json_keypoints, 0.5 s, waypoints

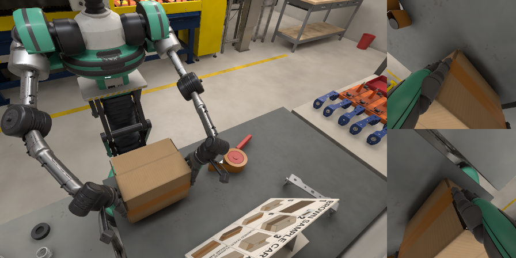R 516 -69 136, -17 89 -42, -30 -45 -84, 30, tips 55 104 74, 27 144 97, 5 154 101, -18 144 99, -41 125 83. L 514 62 136, -17 -90 -41, 30 -44 84, 30, tips 56 -104 74, 27 -144 96, 5 -154 101, -18 -145 98, -40 -122 86. Base. Camera 880 -110 796, -60 39 -70, 49 87 7
{"right": {"points": [535.8, -176.5, 185.9, 523.0, -58.1, 156.8, 508.0, -80.5, 114.8], "thumb": [55.3, 103.7, 74.3], "index": [26.8, 143.6, 96.6], "middle": [4.5, 153.5, 101.1], "ring": [-17.8, 144.3, 98.5], "little": [-40.6, 125.0, 82.8]}, "left": {"points": [534.4, 169.8, 184.6, 521.1, 51.2, 156.7, 506.0, 73.5, 114.4], "thumb": [55.9, -104.1, 74.1], "index": [26.7, -144.5, 96.1], "middle": [4.5, -153.9, 101.2], "ring": [-17.8, -145.0, 97.7], "little": [-39.6, -122.0, 86.1]}, "base": [0.0, 0.0, 0.000]}

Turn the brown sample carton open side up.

{"right": {"points": [530.6, -194.9, 187.1, 519.9, -76.5, 158.5, 508.0, -96.4, 118.2], "thumb": [56.2, 104.1, 74.5], "index": [26.7, 140.0, 100.8], "middle": [4.5, 150.2, 105.5], "ring": [-17.8, 139.4, 103.3], "little": [-40.6, 125.2, 82.4]}, "left": {"points": [528.0, 186.8, 184.8, 517.2, 68.3, 156.7, 505.0, 88.2, 116.4], "thumb": [55.5, -104.8, 74.2], "index": [26.7, -142.6, 98.0], "middle": [4.5, -151.1, 104.0], "ring": [-17.6, -141.9, 100.4], "little": [-39.1, -122.0, 85.6]}, "base": [-0.1, 0.0, 0.000]}
